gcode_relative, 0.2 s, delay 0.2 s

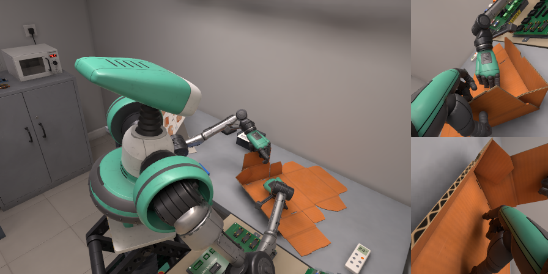R 556 -52 7, 51 2 -86, 6 100 5, 80, tips 6 -19 118, 15 108 123, 6 44 75, -10 41 66, -22 39 60. L 538 70 120, 15 -23 -96, -10 96 -25, 29, tips 17 -16 107, 16 -77 108, 6 -44 74, -10 -40 66, -21 -39 60. Base. Camera -129 -663 843, 39 75 -54, 90 -44 5

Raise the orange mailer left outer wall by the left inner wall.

T1 G91 G1 X0.0 Y0.0 Z0.0 A0.0 B0.0 C0.0 S64.6
T2 G91 G1 X0.5 Y30.2 Z4.4 A0.6 B0.0 C0.2 S26.5
T2 M100 (thumb) -0.9 -1.2 0.3
T2 M100 (little) -0.2 0.9 -0.9
